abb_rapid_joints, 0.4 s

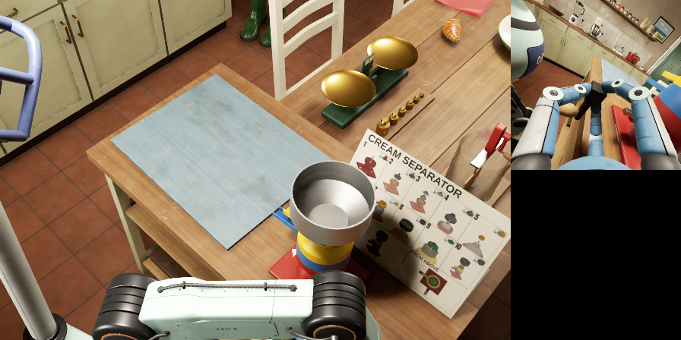R joints 71 67 103 37 100 -89, 187 -196 103, 30 95 0, 95 -30 0, 19, tips 0 -14 145, 16 9 145, -17 10 146. Torso joints 302. Base. Camera -291 -394 1303, 56 28 -78, 44 -90 0
MoveAbsJ [70.9,66.9,102.5,37.3,100.0,-89.0], vmax, fine, tool0;
g_MoveTo 19.1;
Set_thumb [0.0,-14.2,144.5];
Set_index [16.2,9.1,145.4];
Set_middle [-17.1,10.1,145.9];
Set_torso [302.0];
Set_base [0.0,0.0,0.0];

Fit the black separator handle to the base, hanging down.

MoveAbsJ [70.9,66.7,102.8,37.3,99.8,-89.1], vmax, fine, tool0;
g_MoveTo 3.9;
Set_thumb [0.0,-9.1,142.5];
Set_index [-14.9,3.1,127.4];
Set_middle [15.8,1.0,124.8];
Set_base [-4.3,-16.4,0.8];
